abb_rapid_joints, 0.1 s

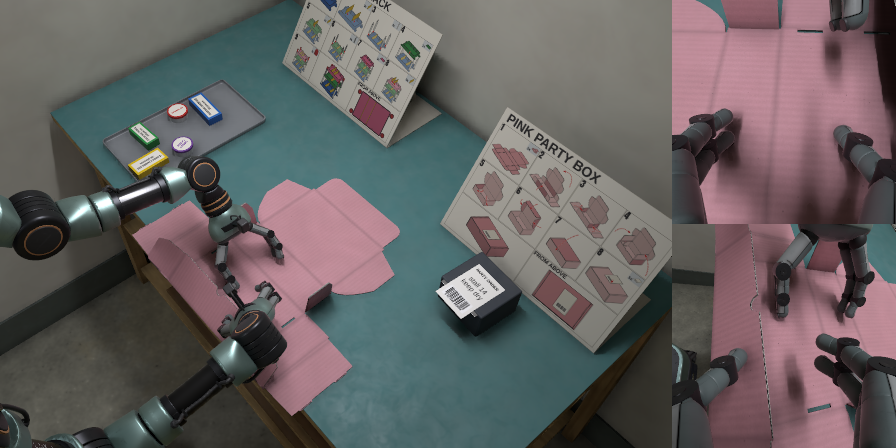R joints 10 -5 90 38 -80 -2, 537 -51 59, 29 67 -68, 95 -9 31, 64, tips 0 -44 146, 12 38 147, -12 37 147. L joints 38 -6 46 32 -78 0, 615 35 22, 8 -59 -80, -100 -5 -6, 96, tips 0 57 145, 12 -56 147, -12 -56 146. Torso joints 756. Base. Camera 211 -714 1231, 40 48 -79, 77 -64 0
T_ROB_R: MoveAbsJ [9.9,-5.0,89.9,37.8,-80.5,-1.7], vmax, fine, tool0;
T_ROB_R: g_MoveTo 64.5;
T_ROB_R: Set_thumb [0.0,-44.1,145.6];
T_ROB_R: Set_index [11.5,37.8,146.7];
T_ROB_R: Set_middle [-11.5,37.1,146.7];
T_ROB_L: MoveAbsJ [37.6,-6.4,46.4,31.8,-78.3,0.2], vmax, fine, tool0;
T_ROB_L: g_MoveTo 95.6;
T_ROB_L: Set_thumb [0.0,56.7,145.2];
T_ROB_L: Set_index [11.5,-55.7,146.8];
T_ROB_L: Set_middle [-11.5,-56.2,146.3];
Set_torso [755.6];
Set_base [0.0,0.0,0.0];

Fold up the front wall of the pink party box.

T_ROB_R: MoveAbsJ [12.7,-4.8,83.1,38.3,-76.5,-3.9], vmax, fine, tool0;
T_ROB_R: g_MoveTo 55.2;
T_ROB_R: Set_thumb [0.0,-34.9,145.6];
T_ROB_R: Set_index [11.5,38.2,146.8];
T_ROB_R: Set_middle [-11.5,37.3,146.8];
T_ROB_L: MoveAbsJ [37.7,-6.2,43.8,31.5,-76.3,-1.5], vmax, fine, tool0;
T_ROB_L: g_MoveTo 95.2;
T_ROB_L: Set_thumb [0.0,57.7,145.9];
T_ROB_L: Set_index [11.5,-56.1,146.8];
T_ROB_L: Set_middle [-11.5,-52.2,147.3];
Set_torso [754.6];
Set_base [0.0,0.1,0.0];
